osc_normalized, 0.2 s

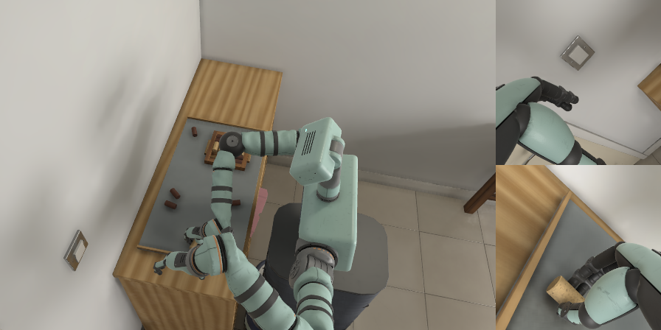R 463 80 31, 0 0 -100, 97 -26 0, 18, tips 12 24 105, 17 54 106, 4 55 105. L 404 355 454, 0 0 -100, -100 0 0, 81, tips 13 10 103, 18 -89 104, 3 -90 105. Base. Camera 242 696 1367, 6 -60 -80, -98 -18 7

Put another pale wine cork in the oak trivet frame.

[-0.003, -0.027, 0.125, 0.001, 0.007, 0.000, 0.93, 0.000, 0.000, 0.000, 0.000, 0.000, 0.000, 0.000, -0.001, -0.006, 0.000, 0.000, 0.000, 0.000, 0.000, 0.000, -1.00, 0.000, 0.000, 0.000, 0.000, 0.000, 0.000, 0.000, 0.000, 0.000, 0.000, 0.000, 0.000]
